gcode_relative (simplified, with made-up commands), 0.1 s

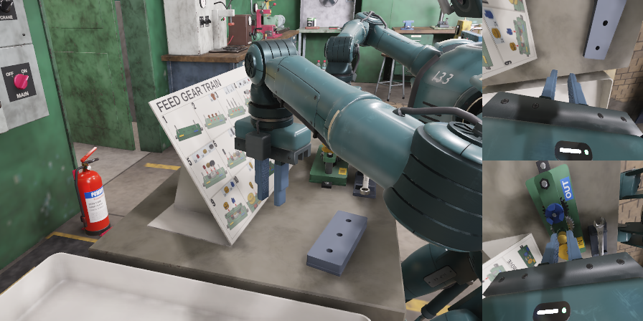R 314 -136 957, 0 0 -100, -100 9 0, 16. L 380 289 987, -1 0 -100, -93 37 1, 22. Base. Camera 260 812 1274, 29 -88 -39, -95 -30 -2

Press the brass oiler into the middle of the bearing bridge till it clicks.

T1 G91 G1 X0.1 Y0.0 Z-2.7 A0.0 B0.0 C0.0 S0.2
